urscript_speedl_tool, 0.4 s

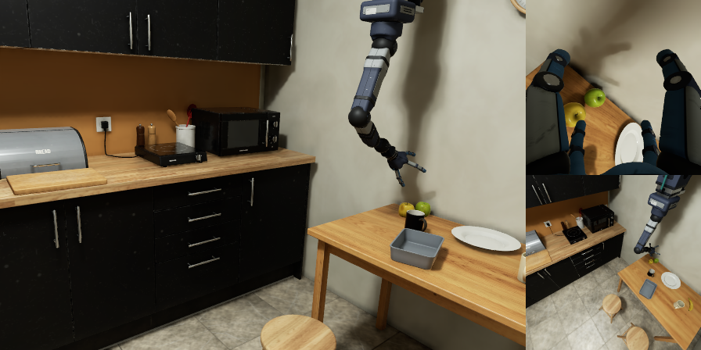R 760 444 1985, 73 53 43, 59 -16 -79, 150, tips 0 -86 147, 86 0 147, 0 86 147, -86 0 147. Base. Camera 1431, 1 25 97, 100 -5 0

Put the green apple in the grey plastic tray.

speedl(in_tool([-0.067, -0.013, 0.043, 0.00, 0.00, 0.00]), a=5)
rq_move(0)
set_thumb([0.000, 0.000, 0.000])
set_index([0.000, 0.000, 0.000])
set_middle([0.000, 0.000, 0.000])
set_ring([0.000, 0.000, 0.000])
set_base([0.000, 0.000, 0.000])
